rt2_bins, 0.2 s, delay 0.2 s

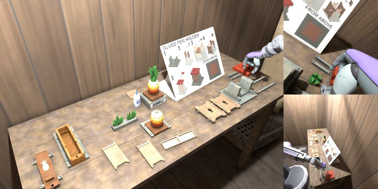R 660 -84 87, 0 0 -100, 98 22 0, 24, tips 15 18 122, 15 77 123, 6 37 87, -9 32 78, -19 32 71. Base. Camera -199 818 756, 75 -23 -62, -29 -96 -1

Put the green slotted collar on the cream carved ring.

0 128 133 114 128 128 128 190 128 128 128 128 128 128 128 128 128 128 128 128 128 128 128 128 128 128
